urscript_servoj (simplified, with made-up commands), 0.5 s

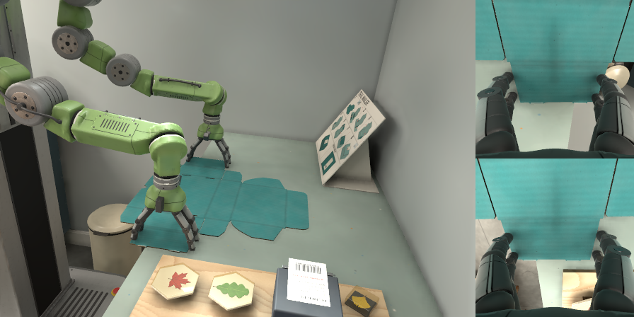R joints 1 -17 66 35 33 -105 32, 477 -202 835, -3 0 -100, 100 0 -3, 126, tips 18 -74 147, 18 74 147, -18 74 147, -18 -74 147. L joints 11 -14 65 34 32 -104 21, 478 278 835, -3 0 -100, -100 1 3, 126, tips 18 74 147, 18 -74 146, -18 -74 146, -18 74 147. Torso joints 808. Base. Camera 727 -888 1381, -11 91 -41, 99 15 7
right: servoj([0.0110, -0.2914, 1.1558, 0.6131, 0.5739, -1.8249, 0.5644])
right: rq_move(0)
right: set_thumb([0.018, -0.074, 0.147])
right: set_index([0.018, 0.074, 0.147])
right: set_middle([-0.018, 0.074, 0.147])
right: set_ring([-0.018, -0.074, 0.147])
left: servoj([0.1973, -0.2446, 1.1291, 0.5897, 0.5655, -1.8172, 0.3640])
left: rq_move(0)
left: set_thumb([0.018, 0.074, 0.147])
left: set_index([0.018, -0.074, 0.146])
left: set_middle([-0.018, -0.074, 0.146])
left: set_ring([-0.018, 0.074, 0.147])
set_torso([0.808])
set_base([0.000, 0.000, 0.0000])

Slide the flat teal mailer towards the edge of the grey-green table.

right: servoj([-0.0153, -0.2473, 1.3044, 0.5647, 0.6702, -2.0087, 0.6840])
right: set_index([0.018, 0.073, 0.147])
right: set_middle([-0.018, 0.073, 0.147])
left: servoj([0.3128, -0.2150, 1.1754, 0.5324, 0.7936, -1.9166, 0.2913])
left: rq_move(16)
left: set_thumb([0.018, 0.068, 0.147])
left: set_index([0.018, -0.066, 0.147])
left: set_middle([-0.018, -0.067, 0.146])
left: set_ring([-0.018, 0.067, 0.147])
